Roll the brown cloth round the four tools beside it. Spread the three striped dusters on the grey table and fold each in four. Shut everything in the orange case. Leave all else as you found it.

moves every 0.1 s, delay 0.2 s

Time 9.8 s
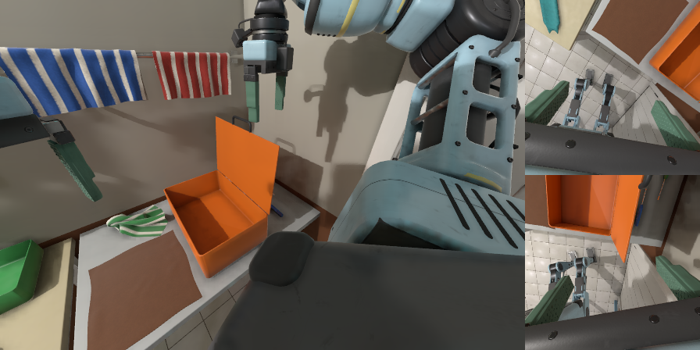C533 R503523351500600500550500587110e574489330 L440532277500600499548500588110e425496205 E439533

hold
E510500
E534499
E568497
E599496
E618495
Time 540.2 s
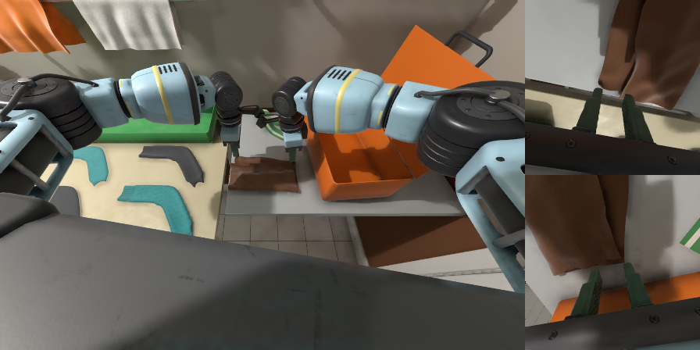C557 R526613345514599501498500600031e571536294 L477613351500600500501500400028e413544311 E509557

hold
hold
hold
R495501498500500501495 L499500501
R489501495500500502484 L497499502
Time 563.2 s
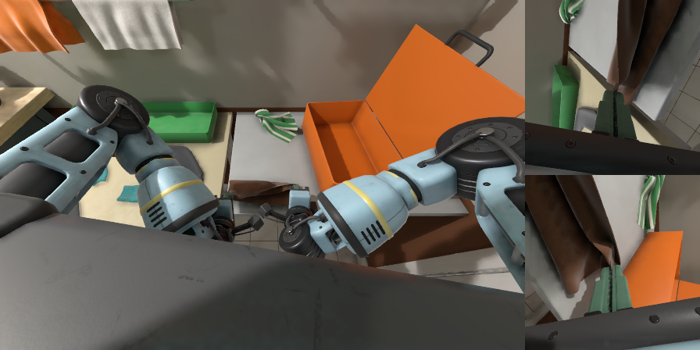C557 R526616313510553584499416554003e582549291 L475615308498554584501584446002e434549314 E509557

hold
hold
hold
hold
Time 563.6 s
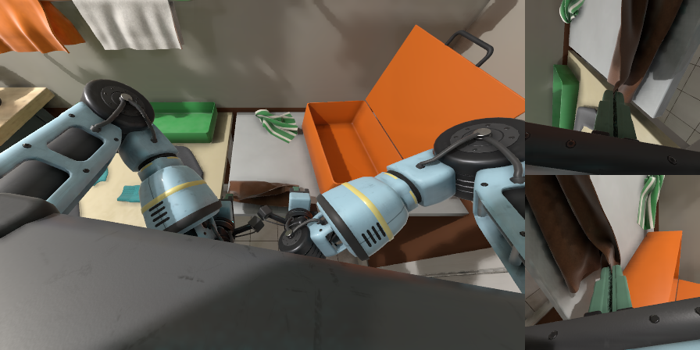C557 R526616312511554584499416554003e582549291 L475615307498554584501584446002e435548314 E509557

hold
R501499503498500500500 L500498503498500500500
R501499506496500500500 L500496506496500500500
R501498510492500500500 L500493512492500499500
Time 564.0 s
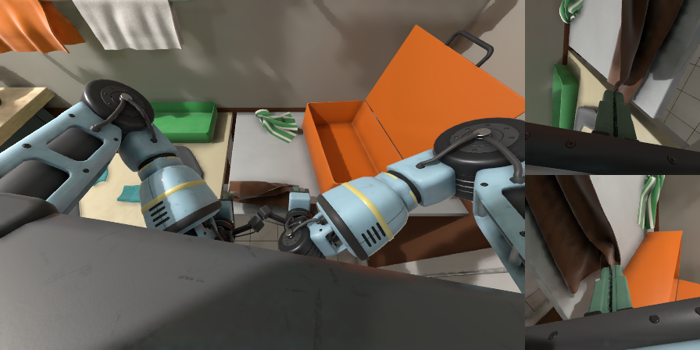C557 R526616312511554584499416554003e583548291 L476615307498554584501584446002e434547314 E509557

R500497512489500500500 L499491517489500499500
R501496514487500500500e509479499 L499488520487500500500
R501496515487500499500e508480499 L500489520487501500500
R501497516486500499500e508484498 L501491522487501499500
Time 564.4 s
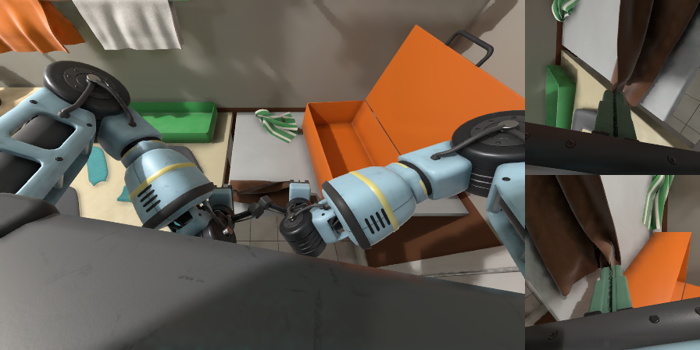C557 R527615316511564576499424565003e587542290 L475611313498565576501576435002e423536314 E509557

R501499516486500500500e507487498 L500494523486500499500
R501500516486500500500 L500496524485500500500
R501501516485500500500 L500498523486500500500e485484493
R502501516486500500500 L500499523487500499500e488486494
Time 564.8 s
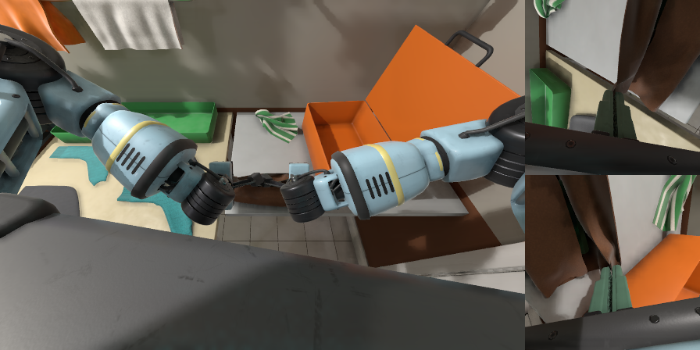C557 R527614323511578562498438579003e589536290 L475608322499579562501562421002e412526311 E509557

R502503515486500500500 L501501523487500499500
R501505514487500500500 L501504523487500500500
R500505513488500501500 L501507522488500500500
R501507512489500500500 L500509520489500499500
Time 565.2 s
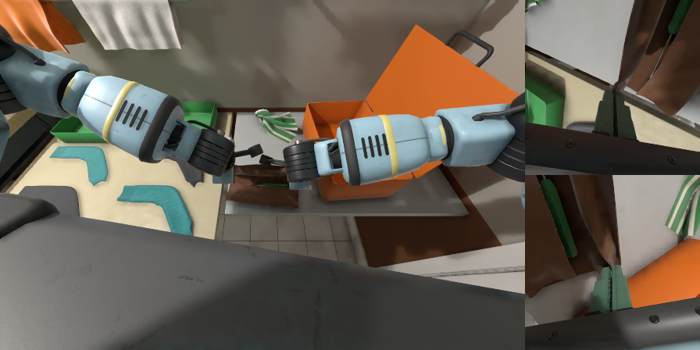C557 R528615330512589544498456590003e588534290 L476608333499590545502545410002e409522309 E509557

R501509512489500500500 L500511520489500499500
R500509511490500500500 L500511520490500500500
R501508511490500500500 L501511519490500500500
R501508511492500500500 L501511517491500500500
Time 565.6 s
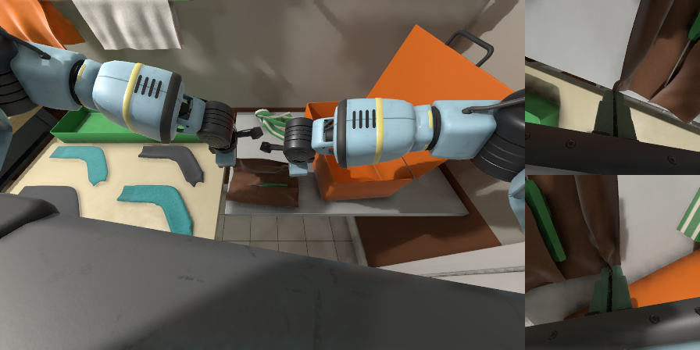C557 R528618336511595529498471596003e585537291 L476612342500596529502529404002e410525310 E509557

R501507510494500500500 L500512515492500500500e510508504
R501506509495500500500 L500512514494500500500
R500506508496500500500 L500512513494500499500
R500506508497500500500 L500511512494500499500
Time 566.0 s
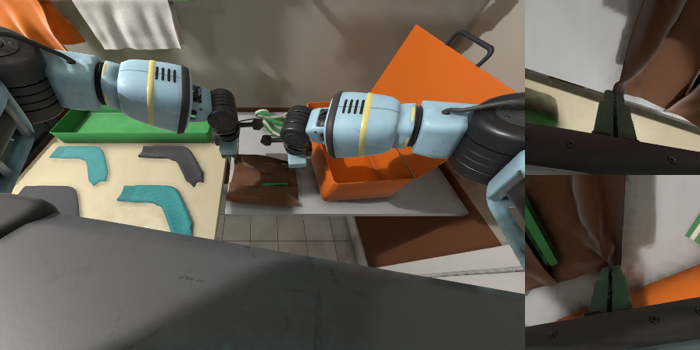C557 R528621341511598518498482598003e581540292 L476617349500599516502516401002e414529312 E509557

R500506508497500500500e490503502 L501510513495500500500
R501506509497500500500 L501510513495500500500
R501505509 L500508512496500500500
R500504509499500500500 L500506512497500500500
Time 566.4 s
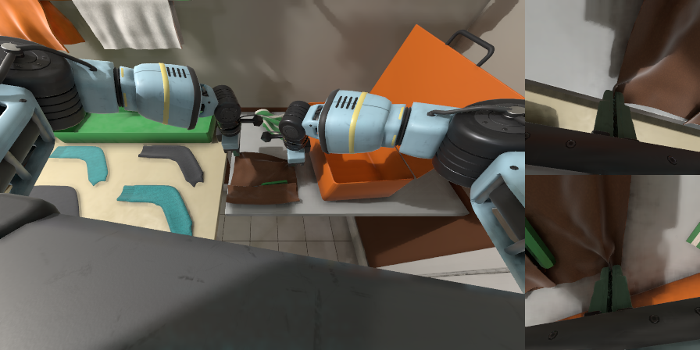C557 R528623344511598513498487599003e577542293 L476622354500600508502508400002e418535313 E509557

R500501511 L500503512
R501501512 L500502512499500500500
R501502511 L500502512499500500500
R500502511 L501502512498500500500
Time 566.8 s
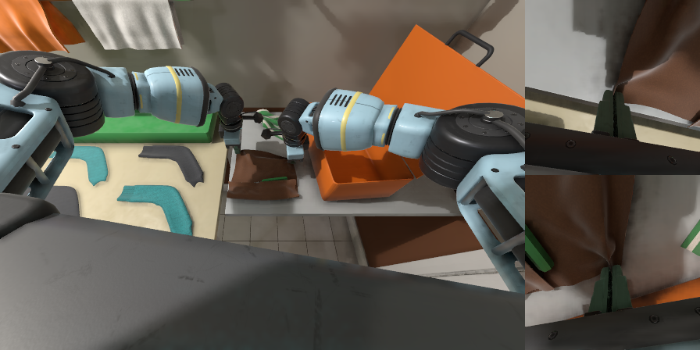C557 R528625349512599512498488599003e574545293 L476624360501600504502504400002e422538314 E509557

R500501511 L501502512
R500501511 L500502511499500500500
R500501510 L500502510499500500500
R500501507 L500501508
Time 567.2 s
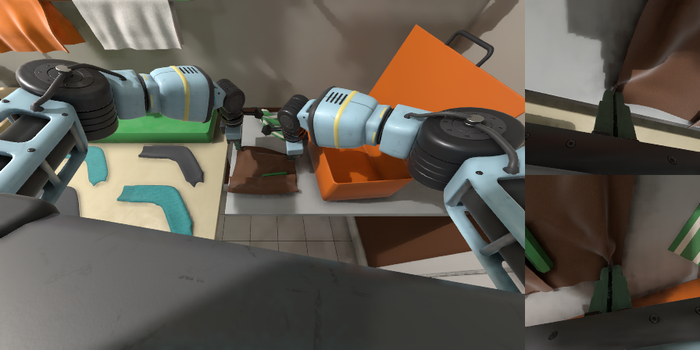C557 R528625354512599512498488599003e570547293 L476625365500600501502501400002e426541314 E509557

R500501505 L500501505
hold
R501500501499501500500 L500500501499500500500
hold
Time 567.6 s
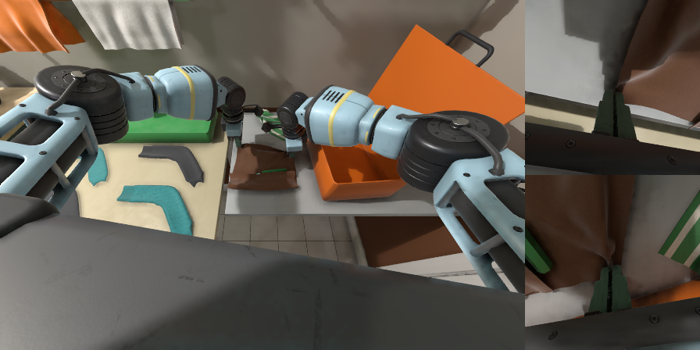C557 R528626357512599513498488599003e568548294 L476626368501600501502501400002e428543314 E509557

R500500500
hold
R500500500500500500510 L500500500500500500510
R500500500500500500505 L500500500500500500506
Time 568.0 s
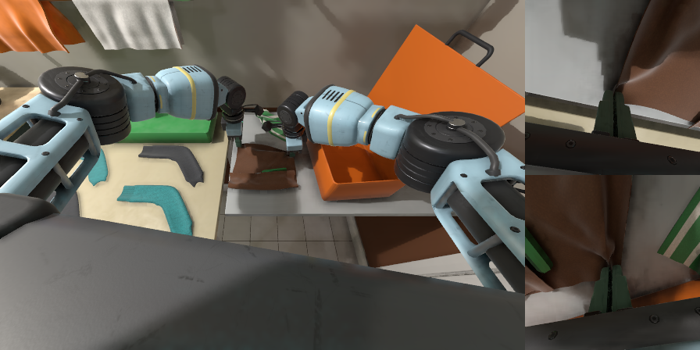C557 R529626357512599512499488599003e567548294 L477626368501600500502500400002e429543314 E509557

R500500500500500500511 L500500500500500500505
hold
R500499500
hold
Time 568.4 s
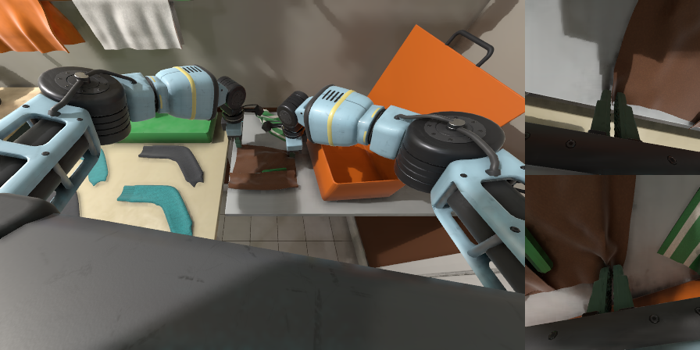C557 R529626357512599512499488599016e567548294 L477626368501600500502500400015e429543314 E509557

R500499500500500500509 L500499500500500500508
R500497500 L499496500
R499492500500500500504 L499491500500500500506
R499486498 L499486497e495487500
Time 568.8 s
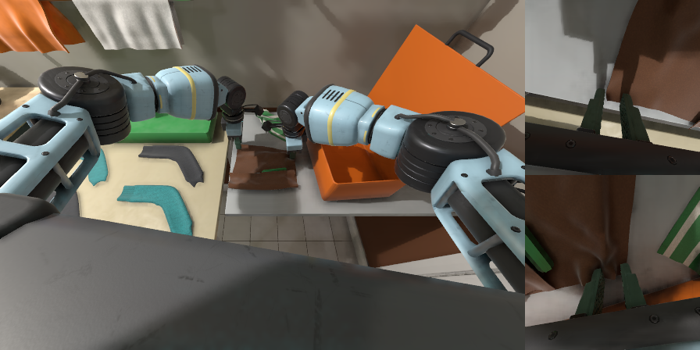C557 R529625357512599512499488599025e568547294 L476626368500600500502500400023e429543314 E509557

R499483495 L499483492
R499486488499500499500 L497487482
R498492479497499499503e511489500 L496494469500500500503
R498497473495499499500e513489498 L495498460
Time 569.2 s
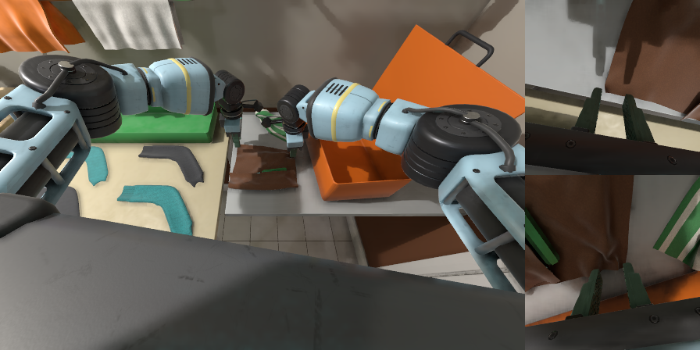C557 R528620356512599512499488599030e571543294 L476620366501600500502500400029e424537314 E509557

R499499471495500500500 L495500456500500501500
R499500471495500500500 L495501456e479489494
R499501471495500499500 L495502457e482489494
R499504477496500499500 L496505466
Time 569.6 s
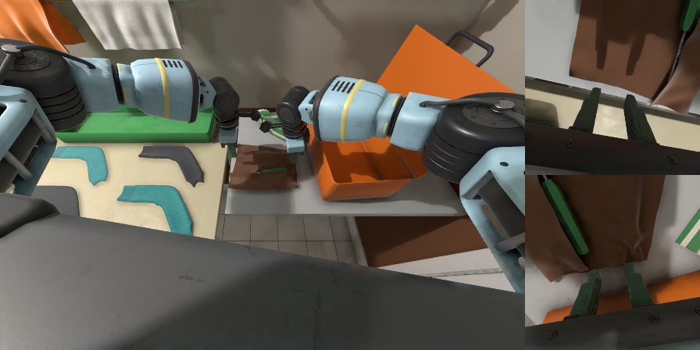C557 R528618344513599505498495600033e576540293 L474619348500600501502501400032e413532312 E509557

R499508486 L497509479
R500510493 L499510490
R500508498 L500508496
R500505500 L500505499
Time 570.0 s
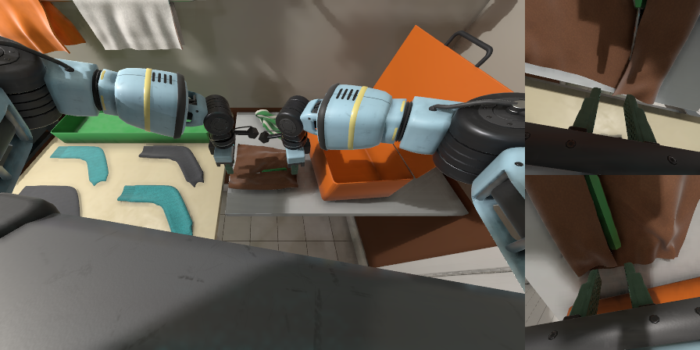C557 R527621335514599501498499600033e579541293 L473621336500600500502500400032e409531310 E509557

R500502500
hold
hold
R500503500499500500500 L501503499
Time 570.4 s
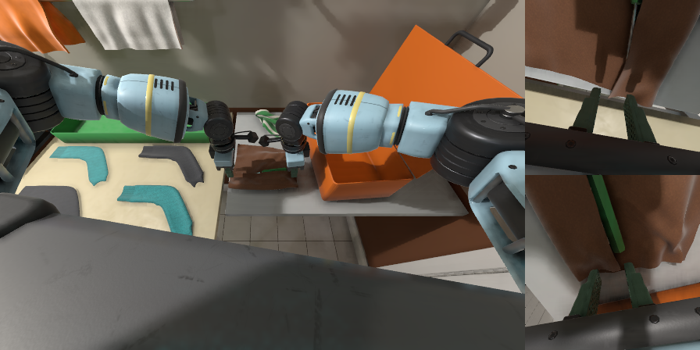C557 R527622335513599501498499600033e578542293 L473623335500600500502500400032e410532310 E509557

R501506500 L501506499
R501508500 L500508498
R501508500500500501500 L500508498
R500507500 L501507498
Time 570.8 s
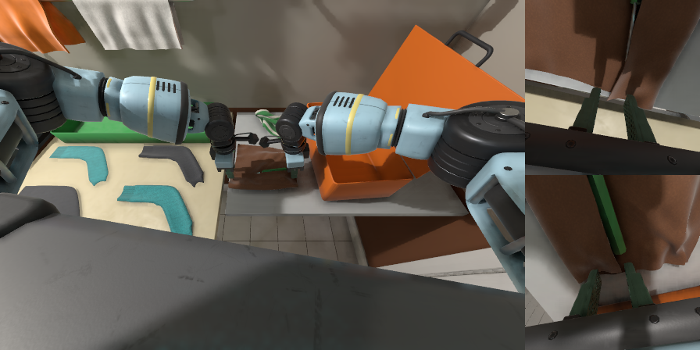C557 R528625335513599500498500600033e578543292 L473625335500600500502500400032e410533311 E509557

R500505500 L501505500
R500504500 L500503500
R500503500 L499503500
R500502500
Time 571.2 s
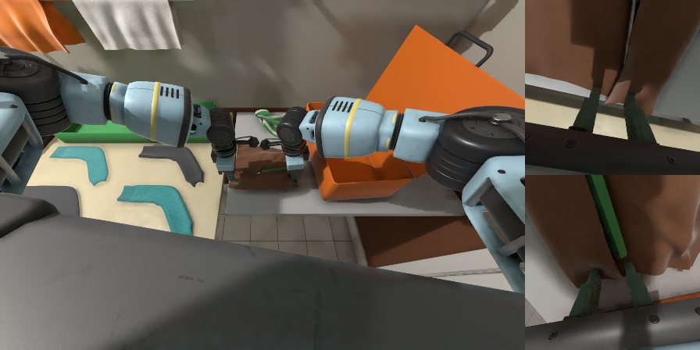C557 R528627335513599500498500600033e578545292 L473628334500600500502500400032e410535311 E509557

hold
hold
hold
R500500499500500500496 L500500499500500500496
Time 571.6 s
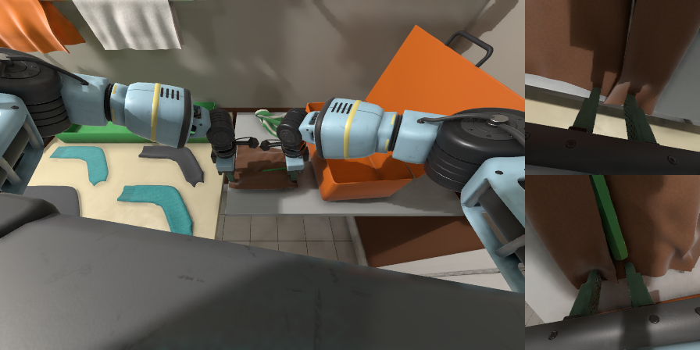C557 R528628335513599500498500600033e578545292 L473628334500600500502500400032e410535311 E509557

R500500497500500500490 L500500498500500500490
R500500497 L500500497
R500500497500500500493 L500500497500500500493
R500500497 L500500497
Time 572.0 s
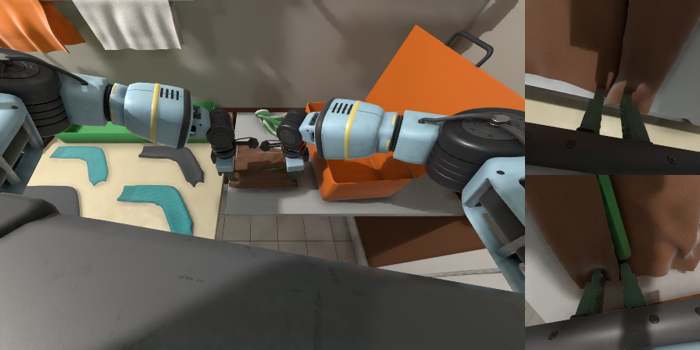C557 R528628334513599500498500600022e578545292 L473628334500600500502500400022e410535311 E509557

R500500498500500500495 L500500497500500500495
R500500498 L501501497
R500500497500500500497 L501501498500500500497
R500500497 L500500497
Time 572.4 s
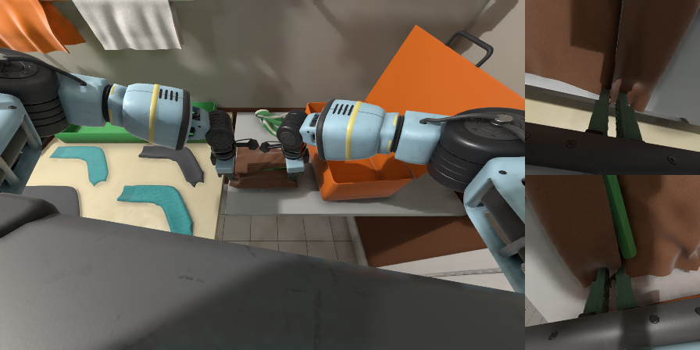C557 R528627333513599500498500600011e579545292 L473628332500600500502500400010e410535311 E509557

R500500497500500500495 L500500497500500500495
R500500497 L500500497
R500500497 L500500497
hold
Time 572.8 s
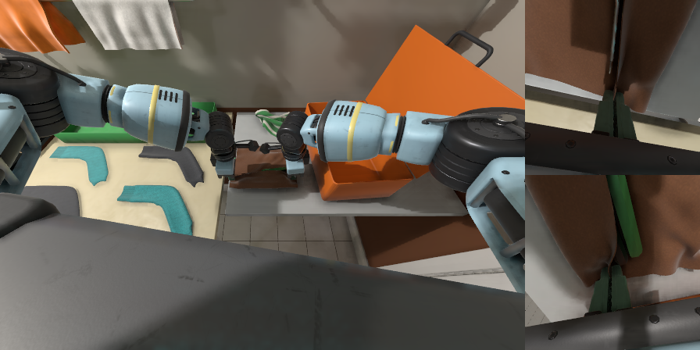C557 R528627331512599500498500600002e580545292 L473628331500600500502500400002e410535311 E509557

hold
hold
hold
hold
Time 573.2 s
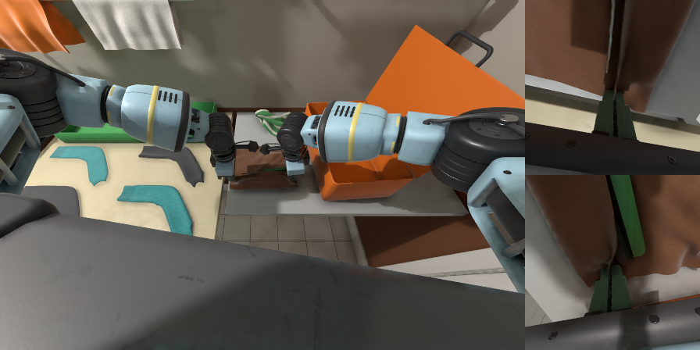C557 R528627331512599500498500600002e580545292 L473628331500600500502500400002e409535311 E509557

R500498500 L500497500
R500494500 L500494499
R500490500 L500490498501500500500
R501488499 L500487497
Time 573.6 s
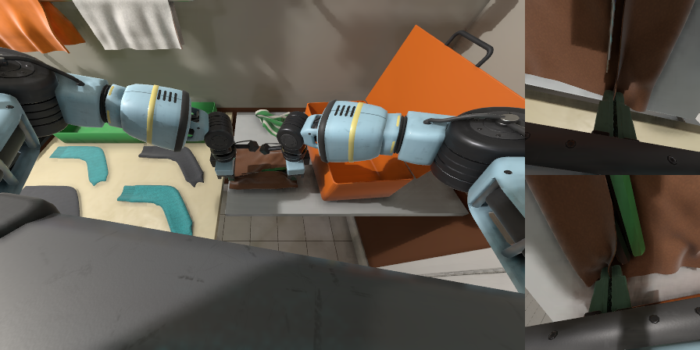C557 R528626331512599500498500600002e580544292 L473627330500600500502500400002e409534310 E509557

R501486496502500499500e505487500 L500485494502500501500e498487498
R500485492504500499500e507484499 L500485491504500501500e497486498
R500485489505500500500 L500486488505500500500e495487497
R500487487506500500500 L500487487506500500500
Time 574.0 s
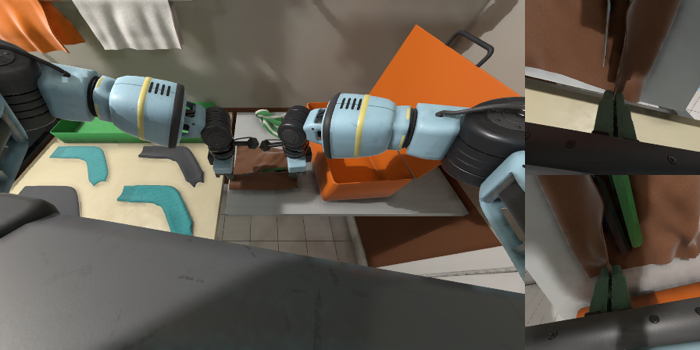C557 R528620329513599503498497600002e582539292 L473620328499600504502504400002e408529310 E509557

R500491486507500501500 L501491485507500500500
R501496485508500501500 L501496484507500500500
R501501484509500501500 L500501483508500501500
R500504483509500502500 L500505482509500501500
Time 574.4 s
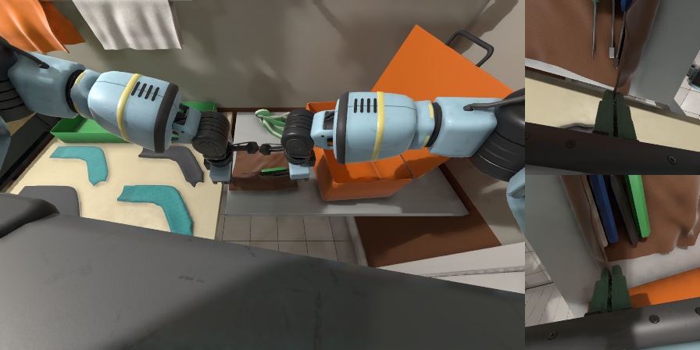C557 R528616323512598513498487599002e588535290 L473616322500599514502514401002e406526309 E509557

R500506484508500502500 L500507483509500500500
R500508485507500501500 L501508484508500499500
R500510487507499501500 L500510487506500500500
R500511489506499501500 L500511489505500500500
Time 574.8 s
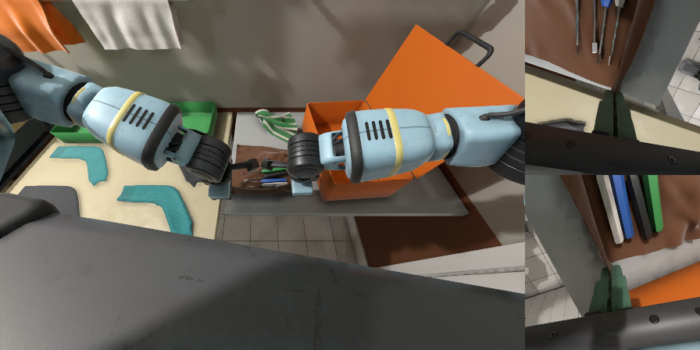C557 R528619316510596525498475597002e591536289 L473619314499597526502526404002e407528309 E509557

R501511490505500502500 L500511490505500500500
R500511491505500501500e500506500 L500511490505500500500
R500510492 L500510492
R500508494502500500500 L500508494502500500500
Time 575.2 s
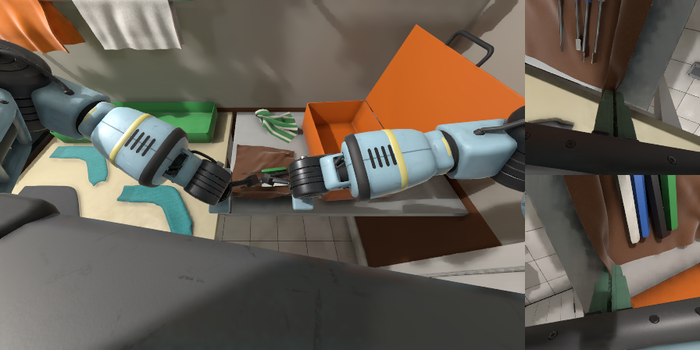C557 R528624311508594533498467595002e593539288 L473624310499594533502533406002e410533311 E509557

R500506496 L500506496
R500504497 L500505497e505501501
R500502499 Le504497501
hold
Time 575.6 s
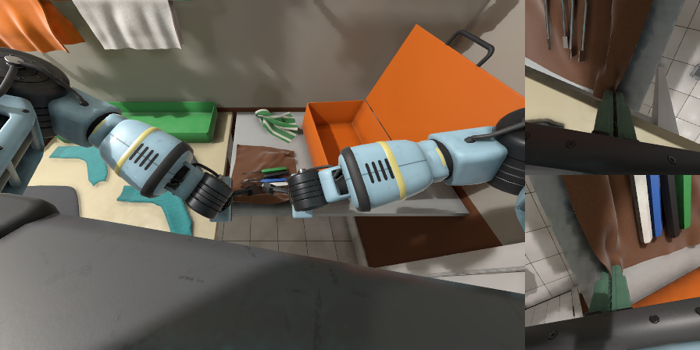C557 R528626309508594534499466594002e592541288 L473626308499594535502535406002e412535311 E509557

hold
hold
R500500500500500500510
R500500500500500500505
R500500500500500500508
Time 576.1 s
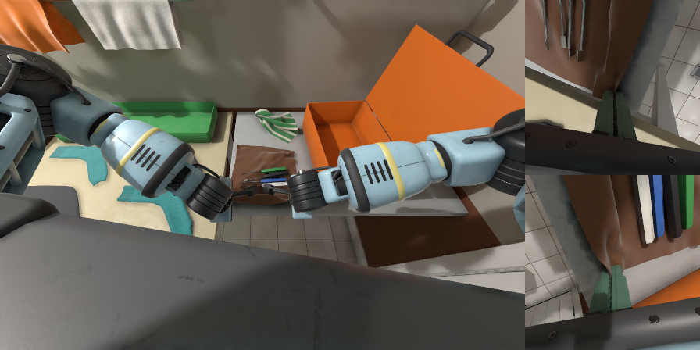C557 R528627309508594534498466594002e592541288 L473627308499594535502535406002e412535311 E509557

hold
hold
hold
R500499500500500500506
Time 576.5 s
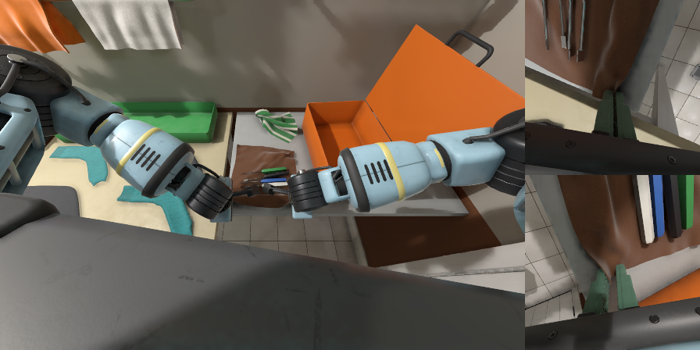C557 R528627309508594534498466594012e592541288 L473627308499594535502535406002e412535311 E509557

R500497499
R500493499
R500488498
R498484498499499500500
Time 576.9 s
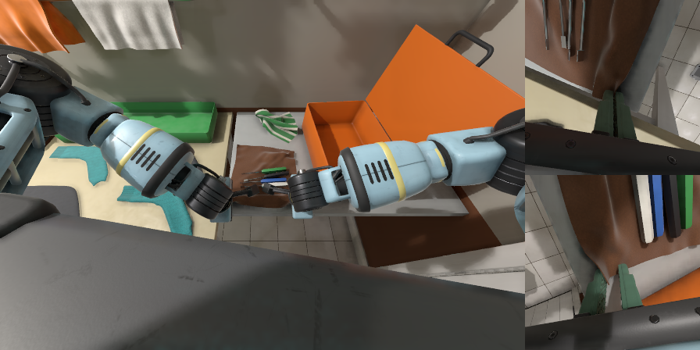C557 R528626308508594534498466594018e593540288 L473627308499594535502535406002e412535311 E509557

R492485502496498501500
R486489507493498501500
R479494512489497502500
R473497516487495503500
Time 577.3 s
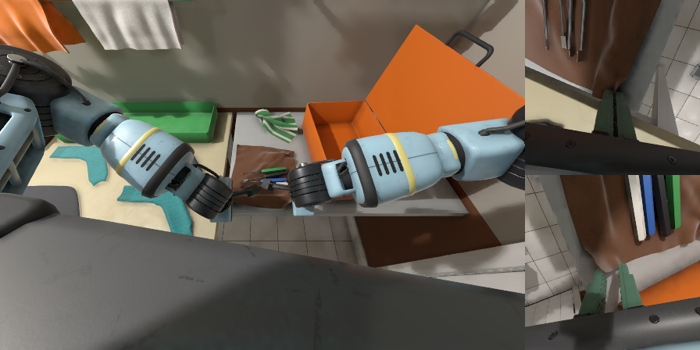C557 R526620309506595531497469595018e592536289 L473627308499594535502535406002e412535312 E509557

R471498517486495502500e475502508
R471498517486495502497e472504508
R471498518487495502500e471507507
R471500519489495502500e469510506
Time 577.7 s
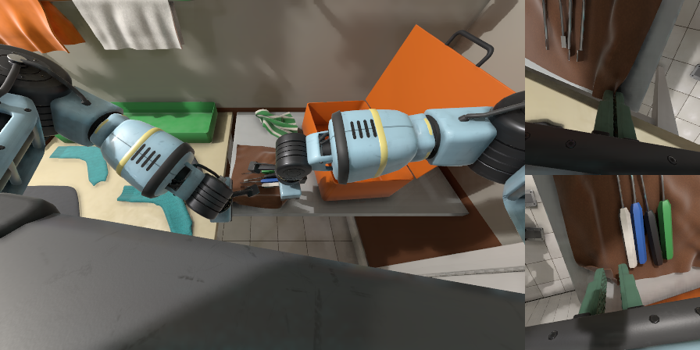C557 R515618316502599513491488599018e581538292 L473627308499594535502535406002e412535312 E509557

R470501522494495501500
R471503522498495501500
R477505518499496501500
R485507513500497500500
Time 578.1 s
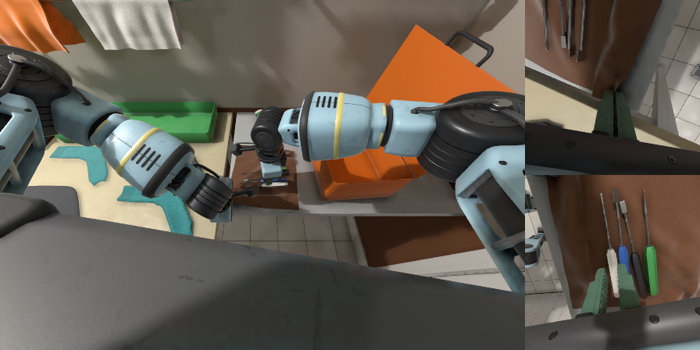C557 R502618325500600500484500599015e566542294 L473627308499594535502535406002e412535311 E509557

R493507507
R498506502
hold
hold
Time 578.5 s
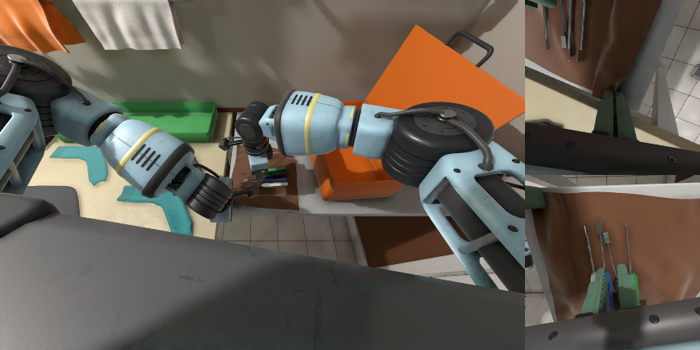C557 R496621330500600499480501598015e560545294 L473627308499594535502535406002e412535311 E509557

hold
R500501501500501500500
R500503502500502500500
R500505502500503500500
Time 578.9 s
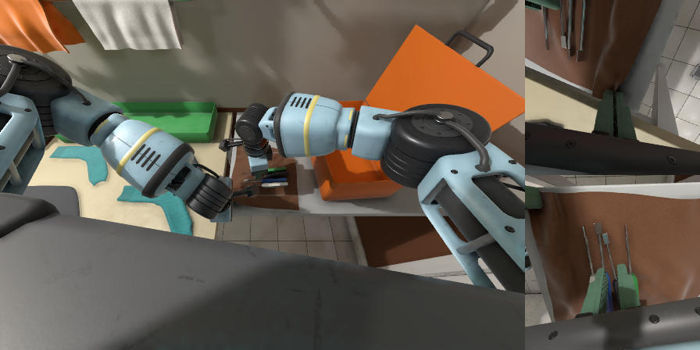C557 R496621330500600500481500598015e560545294 L473627308499594535502535406002e412535311 E509557

R500506502501504500500
R499505502501504500500
R499504502500503500500
hold
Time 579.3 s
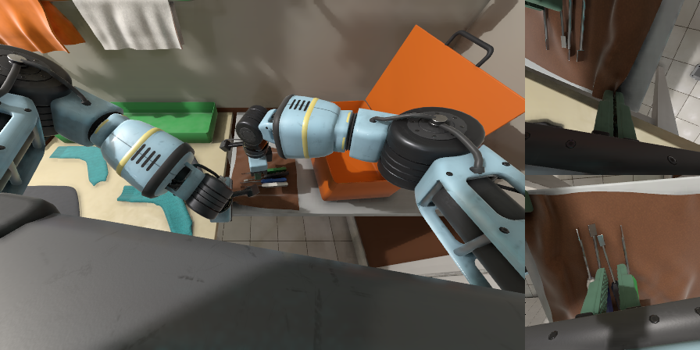C557 R496624331500600500486500599015e559547294 L473627308499594535502535406002e412535311 E509557

hold
hold
R500501500
R500502500
R500503500
